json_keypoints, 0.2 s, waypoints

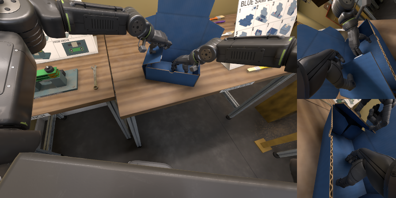R 586 -103 14, 0 0 -100, 66 75 0, 59, tips 13 3 105, 18 75 105, 4 75 105, -10 76 102, -23 76 91. L 619 5 109, 30 -2 -95, -35 93 -13, 25, tips 15 -15 89, 13 -68 91, 5 -37 63, -8 -33 55, -17 -33 50. Base. Head 6 57. Camera 120 8 467, 54 5 -84, 10 -99 0
{"right": {"points": [585.6, -103.0, 134.3, 559.7, -132.6, 14.2, 612.3, -73.5, 14.4], "thumb": [12.7, 3.2, 104.5], "index": [17.6, 74.5, 105.1], "middle": [3.5, 75.3, 104.6], "ring": [-10.3, 75.7, 101.9], "little": [-23.2, 76.4, 91.2]}, "left": {"points": [582.8, 7.1, 223.0, 610.9, 26.2, 105.7, 626.9, -15.8, 111.4], "thumb": [15.5, -14.6, 89.3], "index": [13.1, -68.1, 91.1], "middle": [5.2, -36.8, 62.9], "ring": [-8.3, -33.4, 55.3], "little": [-17.5, -33.0, 50.0]}, "base": [0.0, 0.0, 0.000], "head": [0.101, 1.001]}

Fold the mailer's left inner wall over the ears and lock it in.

{"right": {"points": [585.6, -104.9, 121.8, 559.1, -134.8, 2.1, 611.3, -76.1, 1.6], "thumb": [13.1, 4.2, 103.9], "index": [18.0, 74.6, 105.4], "middle": [3.1, 75.0, 105.3], "ring": [-10.3, 75.9, 101.9], "little": [-23.6, 77.6, 90.5]}, "left": {"points": [579.6, -24.2, 209.5, 608.1, -6.4, 92.2, 623.8, -47.4, 98.1], "thumb": [16.0, -14.5, 88.7], "index": [13.1, -68.2, 91.2], "middle": [5.0, -36.7, 62.2], "ring": [-8.3, -33.6, 55.6], "little": [-18.0, -33.1, 50.0]}, "base": [-0.1, 0.1, 0.000]}
